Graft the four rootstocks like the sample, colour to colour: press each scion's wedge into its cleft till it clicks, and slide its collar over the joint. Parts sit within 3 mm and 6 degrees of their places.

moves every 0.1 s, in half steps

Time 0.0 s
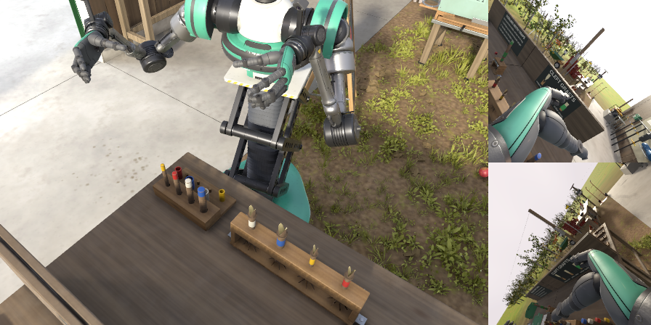C547 R411632465573496431432509427096t515488623i521606624m504606625r487607622l472604602e412696571 L500622429405515472472498596096t515512623i521394624m504394625r487393622l472396602e573693465

hold
Lm500502500
Li498500500m500519499r500511501l500502501
Li496500500m500544485r500542494l502524507
Li495500500m502555462r502563467l506554496
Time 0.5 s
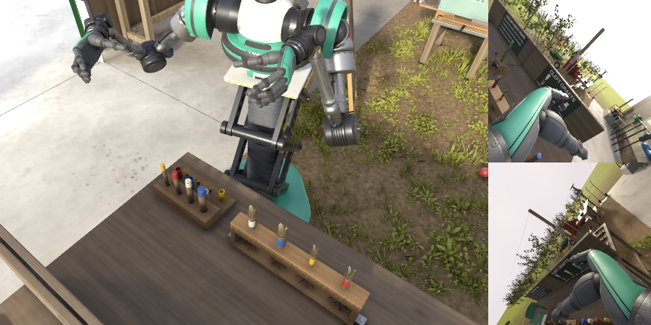C547 R411632465573496431432509427096t515488623i521606624m504606625r487607622l472604602e412696571 L500622429405515472472498596086t515512623i518395624m504428617r487423620l473411608e573693465

Lm502541456r503551448l507561468
Li498500500m502517469l505539455
Ll501511465
Lm500501494l500500486
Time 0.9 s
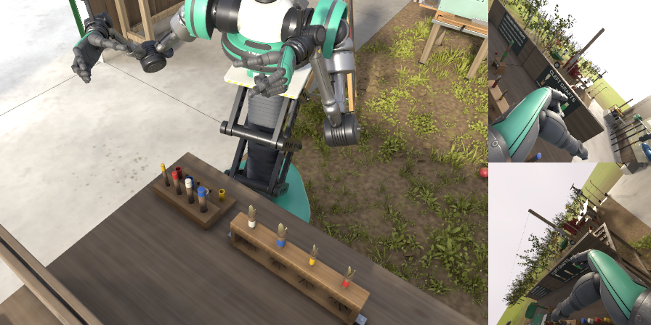C547 R411632465573496431432509427096t515488623i521606624m504606625r487607622l472604602e412696571 L500622429405515472472498596072t515512623i516395624m506456578r490461571l478462564e573693465

Lm500500496r500499495l501500495
Ll501499496 B498497498
Lr500500498l501500498 B493489491
Lr500500499l500499499 B486480484
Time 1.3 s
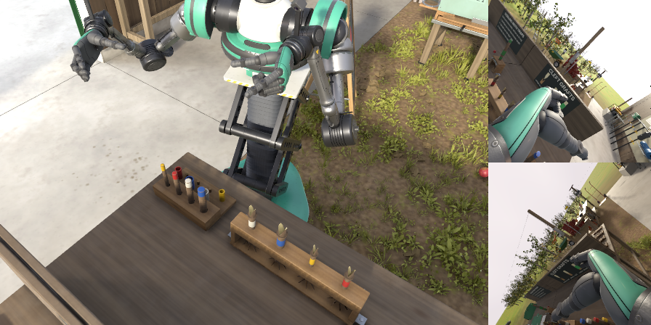C547 R409632468572497430431509428096t515488623i521606624m504606625r487607622l472604602e411696574 L497623431405515474473498596072t515512623i515394624m506456575r490460567l479462560e571693466

B480472478
B478469476
B480471477
B485479483
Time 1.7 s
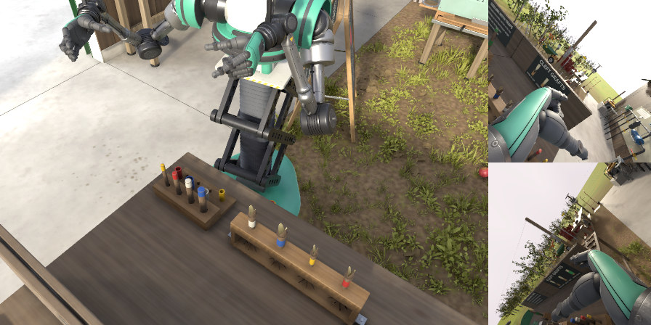C547 R394632492567496426426509433096t515488623i521606624m504606625r487607622l472604602e405695593 L480622449403516480480499598072t515512623i515394624m506456575r490460566l479461560e557693476

B492489490
hold
hold
hold
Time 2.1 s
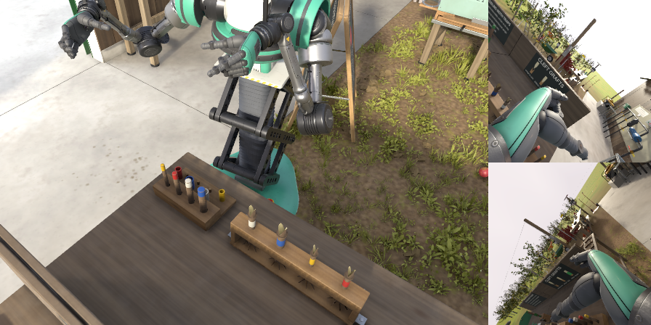C547 R393632493566496425425509434096t515488623i521606624m504606625r487607622l472604602e404696598 L479622449403515481481498598072t515512623i515394624m506456575r490460566l479461560e554693478

hold
hold
hold
hold
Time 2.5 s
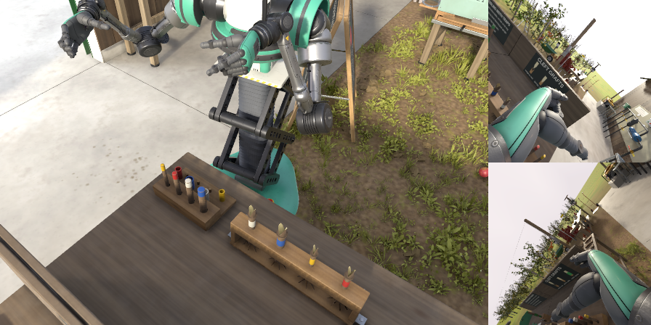C547 R393632494566496425425509434096t515488623i521606624m504606625r487607622l472604602e404696598 L478622449403515481481498598072t515512623i515394624m506456575r490460566l479461560e554693478

R502500498
hold
hold
L492498479500504498500t500497501i500503501
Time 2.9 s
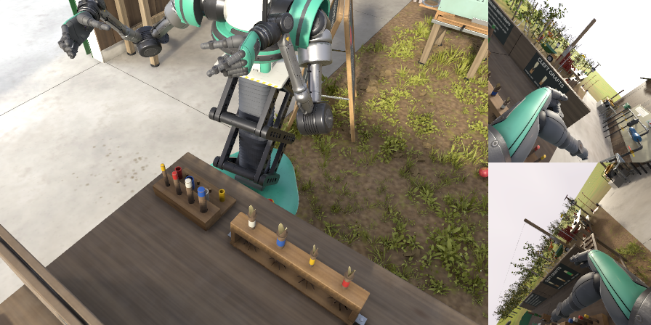C547 R393632494566496425425509434096t515488623i521606624m504606625r487607622l472604602e404696598 L478622449403516482481498598072t515512623i515395624m506456575r490460566l479461560e554694478

L485496452497508494500t500491502i500508502
L477490425496514489500t500489501i500511501
L469486408495518485500t500489500i500513500
L465484396495522483500t500490500i500511500
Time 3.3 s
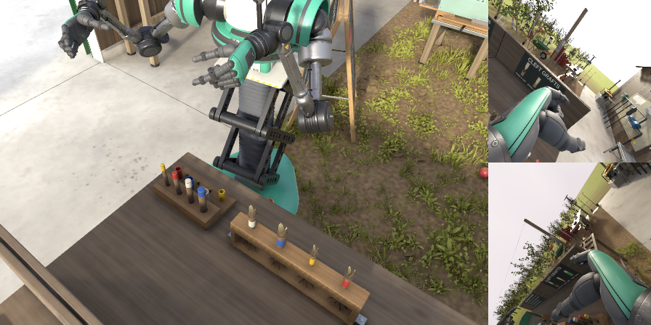C547 R393632493566496425425509434096t515488623i521606624m504606625r487607622l472604602e404696598 L474621435403522490490502600054t515501625i516407625m506456575r490460566l479461560e553689474

L467490392493526481500t500489500i500512500
L468500390492528479500t500487500i500513500
L473516391492528477500t500489500
L483538404492528477500t500492500
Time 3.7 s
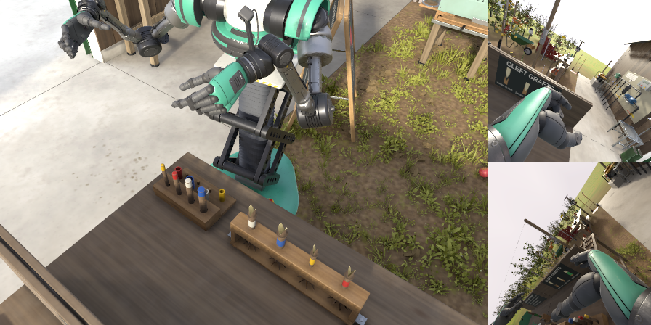C547 R393632493566496425425509434096t515488623i521606624m504606625r487607622l472604602e404696598 L466622411409539510514507599031t515486625i516423625m506456575r490460566l479461560e551676467

L494562422492530477500t500498500
L507580450490530477500t500498500
L518592475490530477500i500504500m500500499l500500499
L528596495492528475500t500490498i500512498m500500497r500500498l500500498
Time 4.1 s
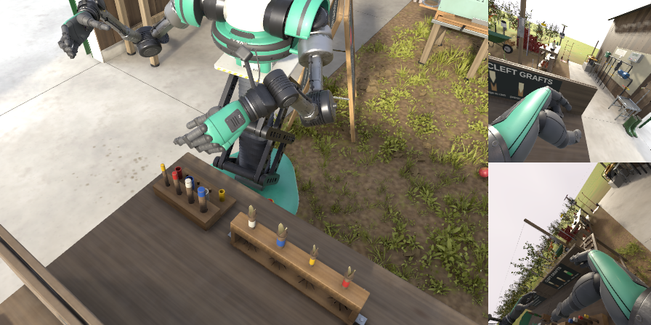C547 R393632493566496425425509434096t515488623i521606624m504606625r487607622l472604602e404696598 L468638402419553525534509593028t515483625i516424625m506456575r490460566l479461560e551673465

L532596509492528475500t500497500i500502500m500500499r500500499l500500499
L536596518492530477500t500501500i500496500m500500501r500500501
L537596524492530477500r500500501l500500501
L539596524494528477500i499497500
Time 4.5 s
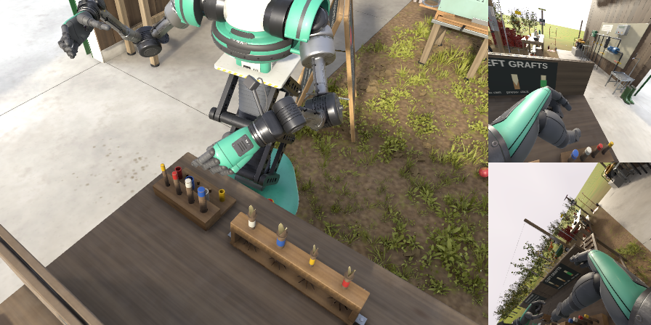C547 R393632493566496425425509434096t515488623i521606624m504606625r487607622l472604602e404696598 L477661406438569538557506582026t515482624i516424625m506456574r490460566l479461559e557677467

L536596520494528479500
L519594507495524483500
L500588498495520485500
L487574498496516489500
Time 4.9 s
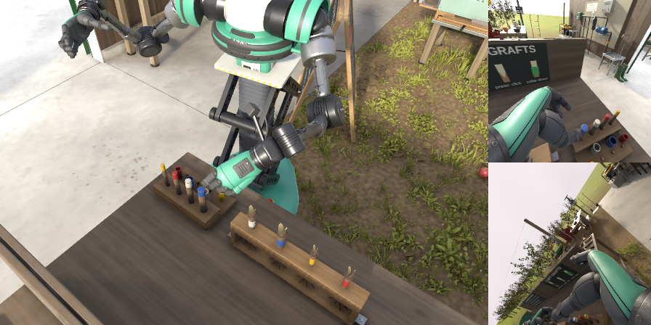C547 R393632493566496425425509434096t515488623i521606624m504606625r487607622l472604602e404696598 L481679408453577543569502572027t515482624i515424625m506456574r490460566l479461560e559680469

L485556505496512491500
L489530506
L496510503
hold
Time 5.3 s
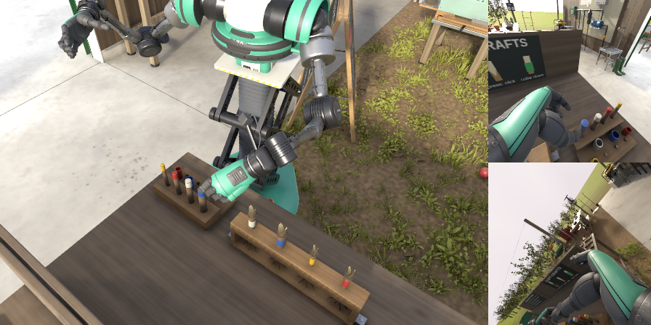C547 R393632493566496425425509434096t515488623i521606624m504606625r487607622l472604602e404696598 L479687408458579545573500569027t515482624i515424625m506456574r490460566l479461560e557681470

hold
L494520503
L489544506
L481562509
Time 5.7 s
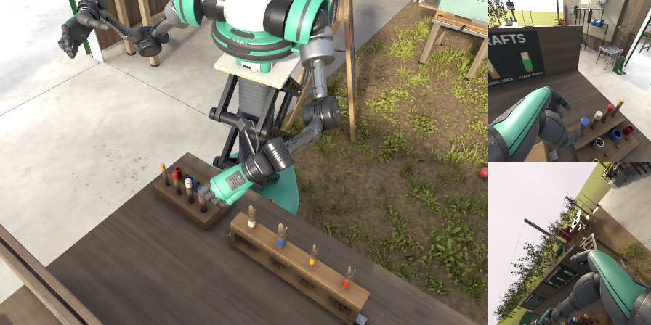C547 R393632493566496425425509434096t515488623i521606624m504606625r487607622l472604602e404696598 L477693409458579545573500569027t515482624i515424625m506456574r490460566l479461560e557683471

L479564510
L481552509
L486534511500498500500
L491518508
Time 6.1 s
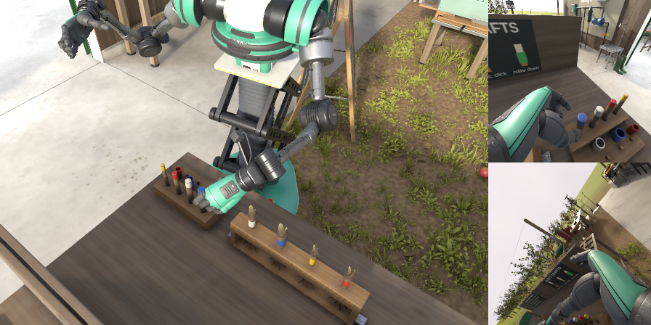C547 R393632493566496425425509434096t515488623i521606624m504606625r487607622l472604602e404696598 L474703411458579544572500569027t515482624i515424625m506456574r490460566l479461560e556688474

L495510505
hold
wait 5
L500498502
hold
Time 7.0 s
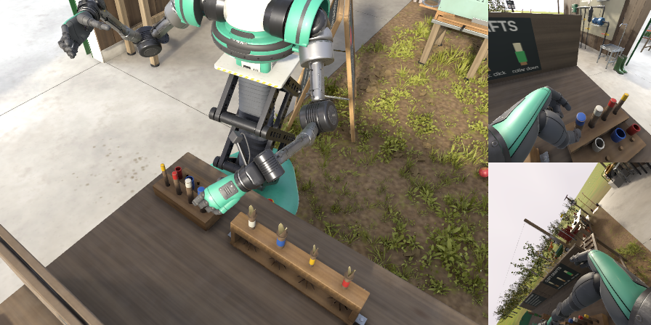C547 R393632493566496425425509434096t515488623i521606624m504606625r487607622l472604602e404696598 L473704411458579544572500569027t515482624i515424625m506456574r490460566l479461560e556689474

hold
hold
L495508509t500494500i500504500
L489516518500502500500
L487524519i500504500
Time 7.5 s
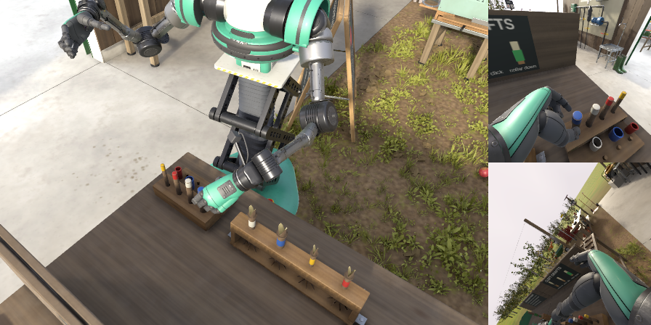C547 R393632493566496425425509434096t515488623i521606624m504606625r487607622l472604602e404696598 L472706413458579544572500569022t515478624i515427625m506456574r490460566l479461560e556690475

L488526514t500496500i500504500
L493522507t500496500
L498516502i500504500
L500510500t500496500i500504500
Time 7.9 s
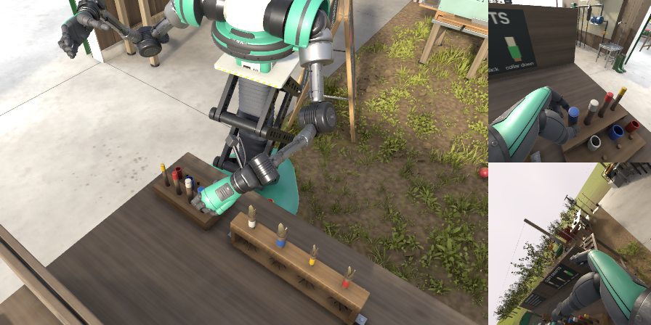C547 R393632493566496425425509434096t515488623i521606624m504606625r487607622l472604602e404696598 L470711415458579545573500569015t515473624i515431625m506456574r490460566l479461560e556692477

Lt500496500i500504500
Lt500496500i500504500
Lt500496500i500504500
Lt500496500i500504500
L502500500t499500500i500502500
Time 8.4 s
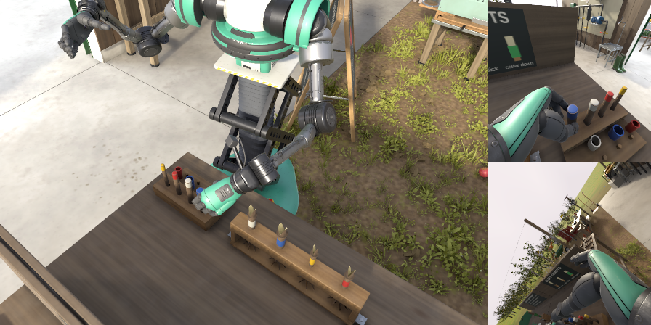C547 R393632493566496425425509434096t515488623i521606624m504606625r487607622l472604602e404696598 L470711415458579545573500569008t516469625i515435625m506456574r490460566l479461560e556692477

Lt500497499i500503499m500500499
Lt500492498i501508498m500500497r500500497l500500498
Lt501488496i502510497l501500497
Lm500500497r500500497
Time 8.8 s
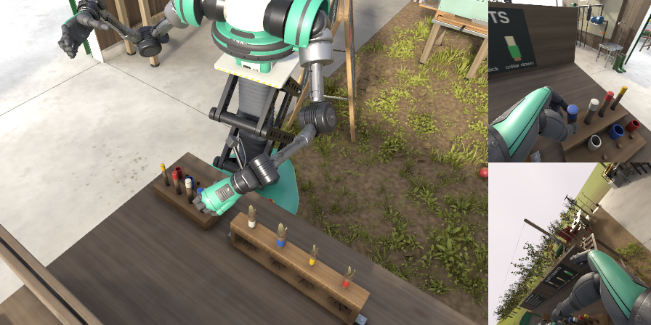C547 R393632493566496425425509434096t515488623i521606624m504606625r487607622l472604602e404696598 L470711415458579545573500569007t515468624i516436625m506456572r490460564l479461558e556692477

L500494500t501489497i501511497m500500497r500500497l501499497
L500486500m500500497r500500497
L500474500m500500497r500500497l500500498
L500466500m500500497r500500497l500500498
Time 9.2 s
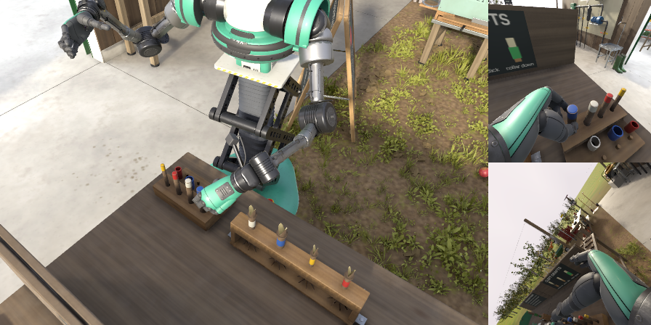C547 R393632493566496425425509434096t515488623i521606624m504606625r487607622l472604602e404696598 L470708415458579545573500569006t515468624i515437625m506456569r490460561l479460555e556691476

L500456500
L500450500m500500497r500499497l500499498
L506438497500492500500
L519428491500480500500m500500497l500499498
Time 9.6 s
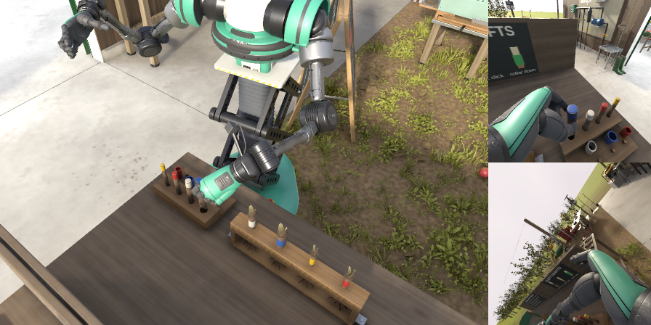C547 R393632493566496425425509434096t515488623i521606624m504606625r487607622l472604602e404696598 L470700415458579544572500569006t515468624i515437625m506456566r491460558l479460553e556689474

L531426482500468500500m500499498r499499499
L539432479500464500500
L543440476500462500500e538488497
L542446474500460500500r500498499l500499500
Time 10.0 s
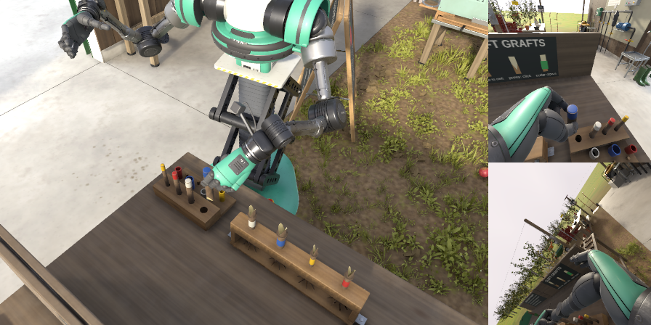C547 R393632493566496425425509434096t515488623i521606624m504606625r487607622l472604602e404696598 L477685411449579533554500584007t515468624i515437625m506455563r490459557l478459551e563687474

L540450475500460500500
L539452477500462500500
L539454477500462500500
L539458477500462500500
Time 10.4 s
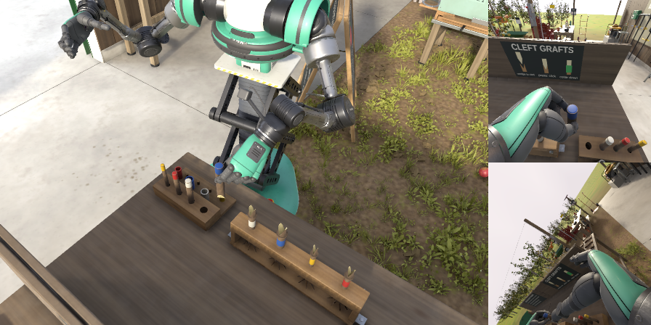C547 R393632493566496425425509434096t515488623i521606624m504606625r487607622l472604602e405696598 L486673404441579515524500597007t515468624i515437625m506455563r490457556l478458551e568684473

L539460477500462500500
L539462477500460500500
L538464475500460498500
L540466475500462498500
